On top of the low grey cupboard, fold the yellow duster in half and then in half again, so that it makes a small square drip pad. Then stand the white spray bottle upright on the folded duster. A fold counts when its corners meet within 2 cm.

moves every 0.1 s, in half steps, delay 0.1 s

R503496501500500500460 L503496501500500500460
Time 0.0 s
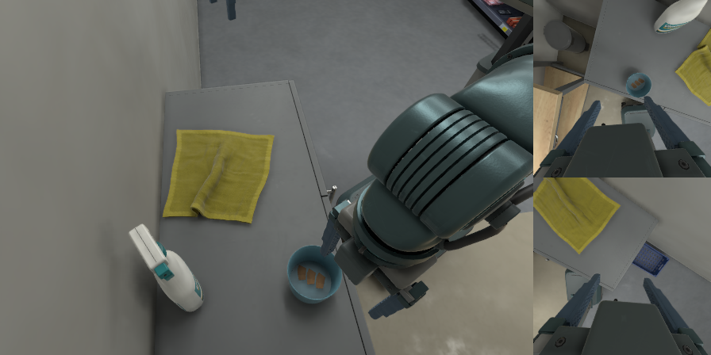C556 R469595442500600501445499584080e494532443 L520595282500600499445500584080e542532295

R506496493500496500460 L497496508500496500460
R513496484500492500460 L488496519500492500460
R523496470500486500500 L476496539500486500500
R531496458500478500500 L466496556500478500460
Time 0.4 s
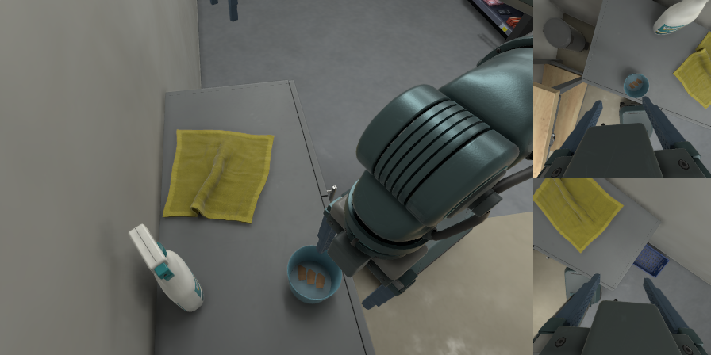C556 R471595438500600501440499580066e496532441 L517595286500600499440500580059e539532299

R538496447500472500462 L456496570500472500469
R540496442500470500500 L451496574500470500500
R543496439498468501500 L450496577500468500500
R543496439498468501500 L449496579500468500500
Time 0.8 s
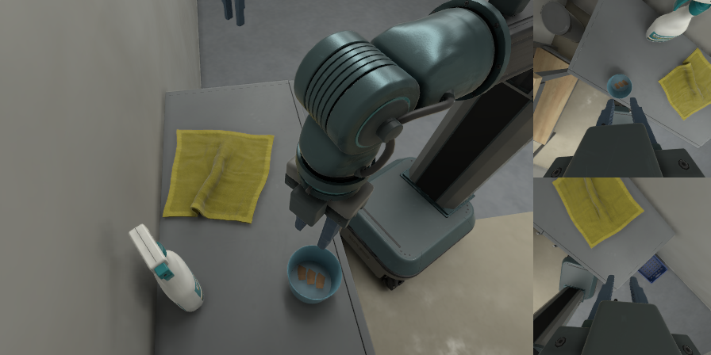C556 R479595426500600501424499565028e504532431 L507595301500600499424501565028e530532312

R544496441500468500500 L449496579501468502500
R543496439500468500500 L449496579501468502500
R543496439499468498500 L451496579500468500500
R541496439497468499500 L450496577500468500500
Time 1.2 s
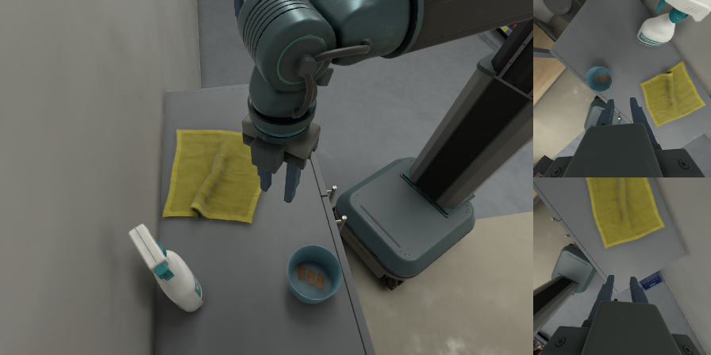C556 R488595413500600501411500545028e512532420 L495595318500600499411500545028e520532327

R540496442498470501500 L449496575500470500500
R541496444500472500500 L452496572503470501500
R534496455500476500500 L463496559503476501500
R524496467500482500500 L475496542500482500500
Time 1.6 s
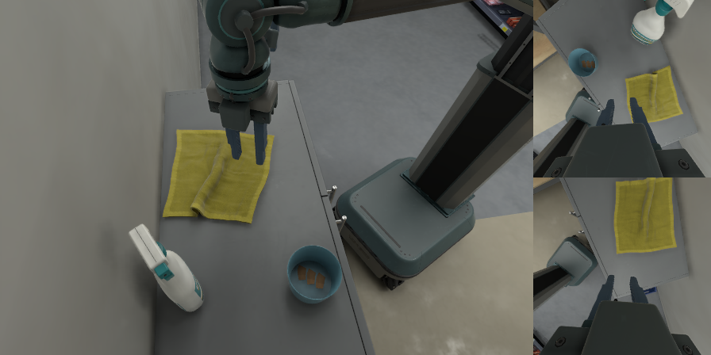C556 R495595401500600500403500526028e519532410 L485595333500600500403500526028e510532339

R514496482498490501500 L486496525500490500500
L495496510
hold
L504496500
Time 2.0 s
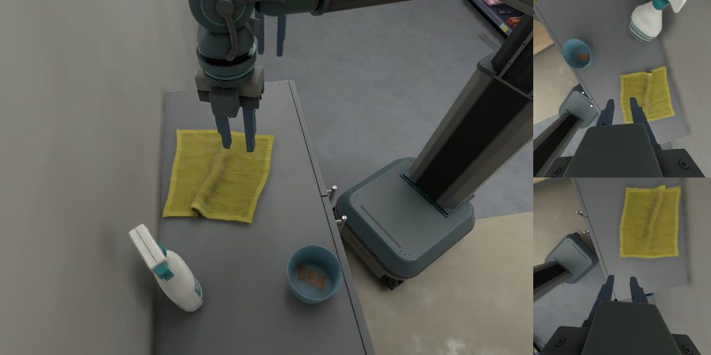C556 R497595399500600500402500522028e521532409 L483595336500600500402500521028e508532342

hold
hold
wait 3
R504502499 L502502499
R504512499e497516497 L503512501e498516501
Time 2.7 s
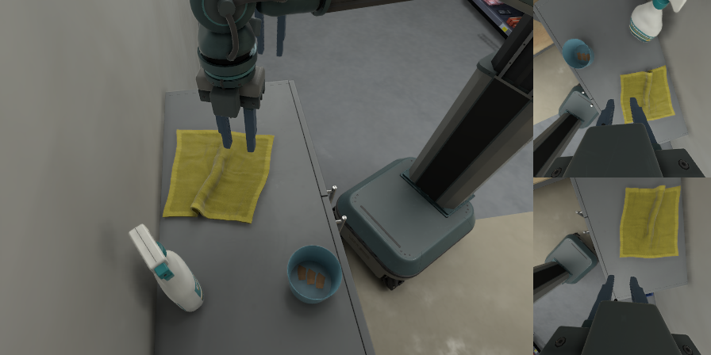C556 R497596399500600500402500522028e521533409 L483596336500600500402500521028e508533342

R503522501e497526499 L503522501e498526501
R503532501e497536499 L503532501e498536501
R503540501e497542499 L502540499e497542499
R502550499e497546497 L502548499e497546499
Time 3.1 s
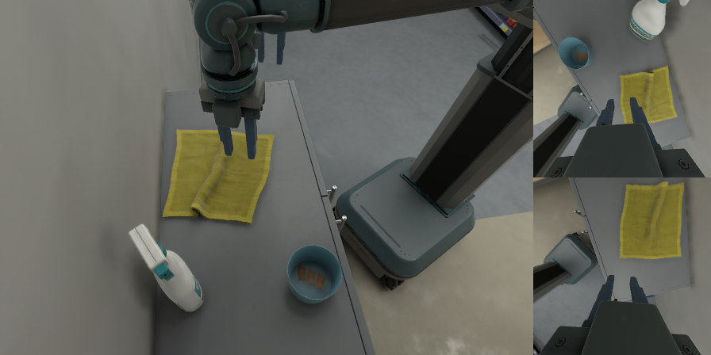C556 R497603399500600500402500522028e521540409 L483603337500600500402500521028e508540342

R502556499e497546497 L502556499e500546500
R502556499e497544497 L503556501e500544500
R503554501e497544499 L503554501e500544500
R503556501e497544499 L503556501e500544500
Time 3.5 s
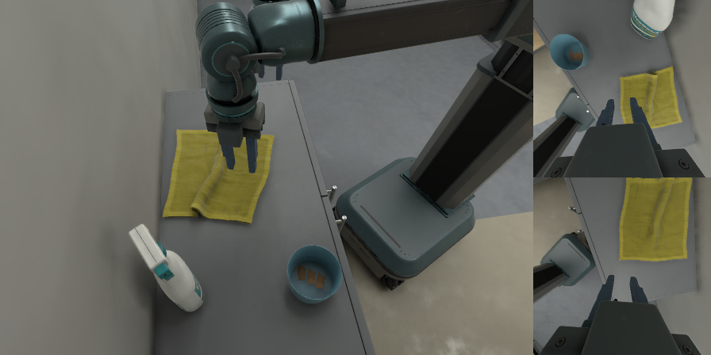C556 R497613399500600500402500522028e521550409 L483613336500600500402500521028e508550342

R503556501e497544499 L502554499e500544500
R502554499e497544497 L502554499e500544500
R502554499e497544497 L502554499e500544500
R502554499e497544499 L503554501e500544500
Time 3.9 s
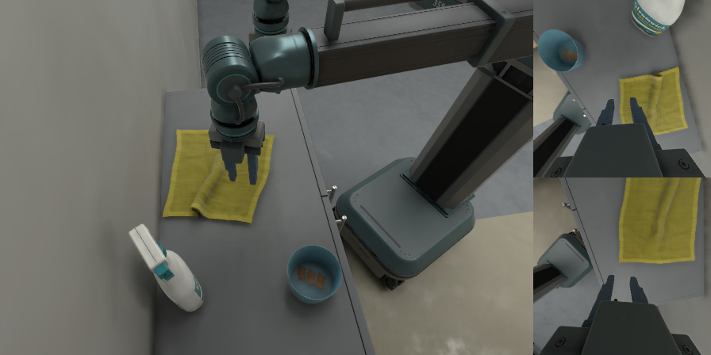C556 R497623399500600500402500522028e521560409 L483623336500600500402500521028e508560342

R503554501e497544499 L503554501e500544500
R503556501e497544499 L503556501e500544500
R503554501e497544499 L502554499e500544500
R502556499e497544497 L502554499e500544500
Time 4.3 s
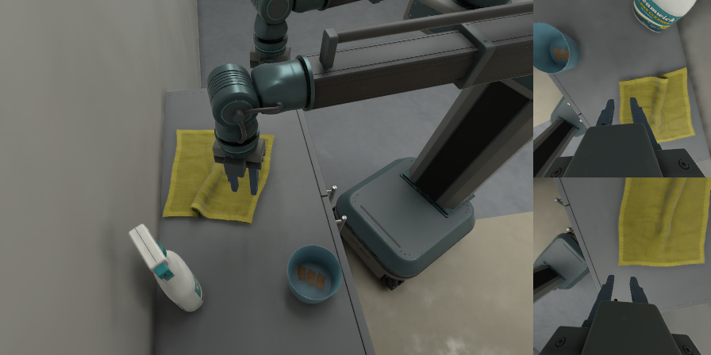C556 R497633399500600500402500522028e521570409 L483633337500600500402500521028e508570342

R502556499e497544497 L502556499e500544500
R502554499e497544499 L503554501e500544500
R503554501e497544499 L503554501e500544500
R503554501e497544499 L503554501e500544500
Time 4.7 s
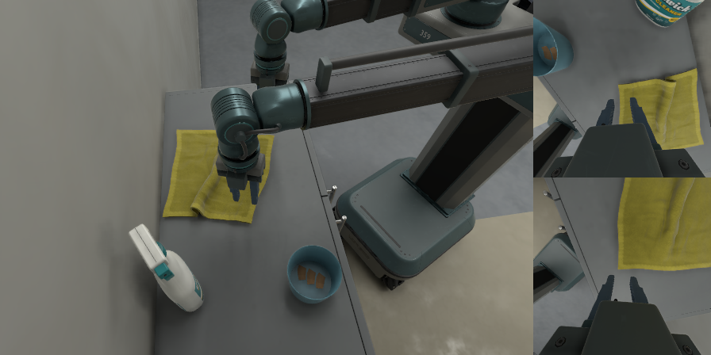C556 R497643399500600500402500522028e521580409 L483643337500600500402500521028e508580342

R503552501e497544499 L502552499e500544500
R502548499e497544497 L502548499e500544500
R502538499e497542497 L502538499e500542500
R502524499e497528497 L502524499e500528500
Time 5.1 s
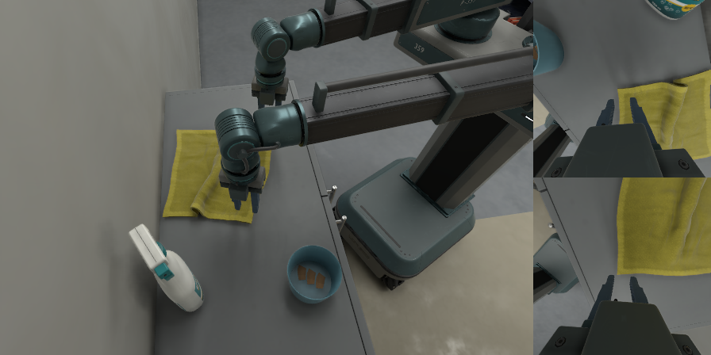C556 R497653399500600500402500522028e521590409 L483653336500600500402500521028e508590342

R503508501e497512499 L503508501e500512500
hold
hold
R502496499 L502496499
hold
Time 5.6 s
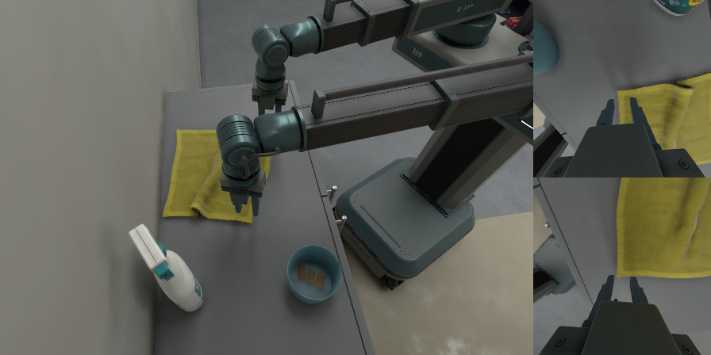C556 R497654399500600500402500522028e521591409 L483654336500600500402500521028e508591342

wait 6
R505496496 L504496500
R507496495 L506496498
R505496496 L506496498
hold
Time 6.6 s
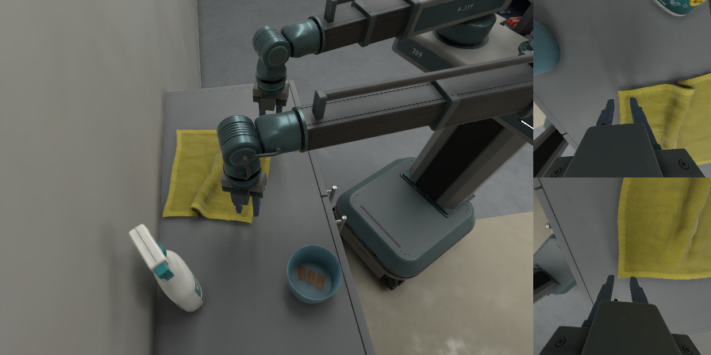C556 R497654398500600500402500522028e521591408 L484654336500600500402500521028e508591341

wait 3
R503498501 L503498501
R503508501e497512499 L503508501e498512501
R502524499e497526499 L502522499e498526501
R502538499e497538497 L500538500e498538501
